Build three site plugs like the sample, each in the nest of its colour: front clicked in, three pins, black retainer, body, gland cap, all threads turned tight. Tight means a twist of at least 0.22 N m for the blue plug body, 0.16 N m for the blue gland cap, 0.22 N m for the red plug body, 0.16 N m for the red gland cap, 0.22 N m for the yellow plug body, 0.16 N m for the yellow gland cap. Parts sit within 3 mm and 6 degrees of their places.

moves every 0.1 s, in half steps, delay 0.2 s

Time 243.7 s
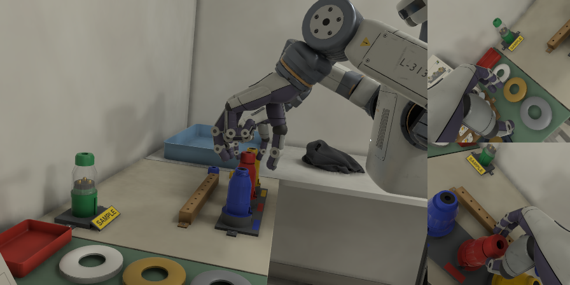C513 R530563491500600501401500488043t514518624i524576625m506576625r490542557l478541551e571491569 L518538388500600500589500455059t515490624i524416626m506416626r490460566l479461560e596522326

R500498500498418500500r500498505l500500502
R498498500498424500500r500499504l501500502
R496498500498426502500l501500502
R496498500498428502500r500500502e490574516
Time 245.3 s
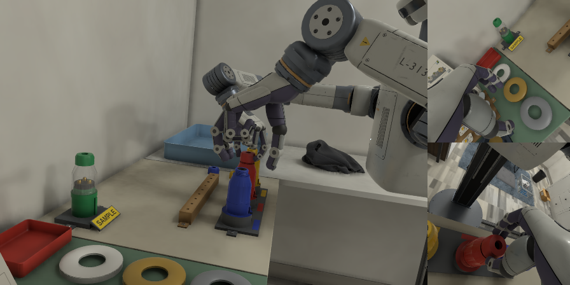C513 R530562491500600499589499455038t515519624i524572625m506573625r490540566l479539559e558521561 L518538388500600500589500455059t515490624i524416626m506416626r490460566l479461560e596522326

Rt500519496i499491498m500492498l501500497
Rr500500497
R500500500500516500500t502532490i499484496m499485495r500500497l501501498
R500500500500540500500t504547478i498476492m499477490l500500498e516498532
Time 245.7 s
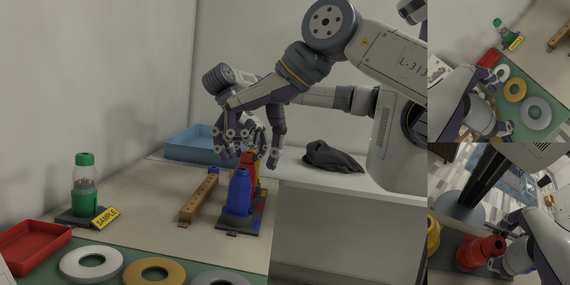C513 R530562491500600500590500457036t516521624i523572625m506572625r490540563l479539557e557521559 L518538388500600500589500455059t515490624i524416626m506416626r490460566l479461560e596522326

R500500500500570500500t505548477i497475492r500500497l500500498
R502500500500596500500t506548477i496474492m500476490r500500497l500500498e549494574
R502500500500612500500t505545480i496476492m500477491l500501498
R500500498498616500500t504539484i497479494m500481493r500501497l500501498
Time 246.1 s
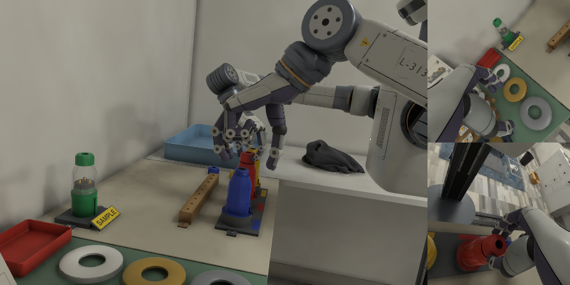C513 R530563491500600500570500429033t514523624i524571625m505571624r490540560l479539554e561521565 L518538388500600500589500455059t515490624i524416626m506416626r490460566l479461560e596522326

R500500498498614502500t504532489i498483496m500484495l500501498e563474569
R500500498498608502500t503524493i498488497m501488497r500501498l500501498e560438555
R500500498498600500500t503516496i499492498m501492498r500501497l500501498e548400528
R500500498498586500500t502507499i499496499m501496499e534390504
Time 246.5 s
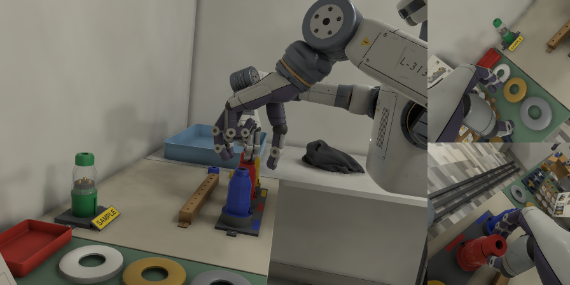C513 R530563491499600501498501400034t513522624i524571625m505572625r490541557l478541552e573518580 L518538388500600500589500455059t515490624i524416626m506416626r490460566l479461560e596522326

R500500498498578500500t502506499m500497499r499502499
R502500500498574500500t502510498i499495499m500495498r499501501l500500501
R502500500500576498500t503518496i498492498m500492497r499501502l500500502e496468484
R502500498500580498500t505530492i498486497m500486496r500500502
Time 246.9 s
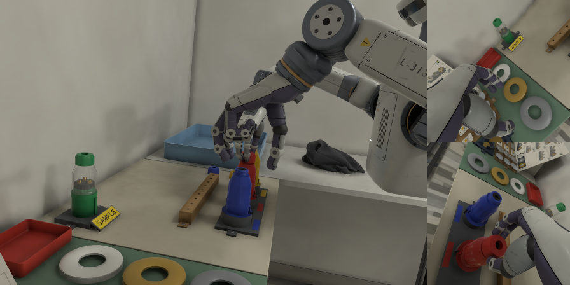C513 R530563491499600500442500419036t513520624i524571625m506572625r490542555l478542550e580499583 L518538388500600500589500455059t515490624i524416626m506416626r490460566l479461560e596522326

R500500498500586500500t507542483i497477493m499478492
R500500498500598500500t508546479i497475492m499475490
R500500498500608500500t507543481m500476491r500501499l501500499e441474419
R498500498500614500500t506539484i496478493m500479492
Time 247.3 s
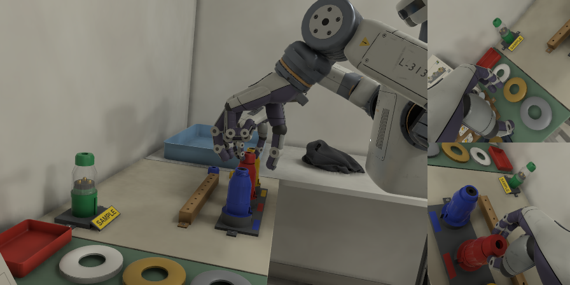C513 R530563491499600500410500455034t513523624i525571625m506572625r490542557l478542552e578494579 L518538388500600500589500455059t515490624i524416626m506416626r490460566l479461560e596522326

R498500498502612500500t505534488i496481495m500482494e437478395
R500500498502596500500t505527492i496485497m500486496r500500499
R500500498502572500500t503517496i498491498m501491498e465494430
R500500500500542498500t501505499i500497499m500497499
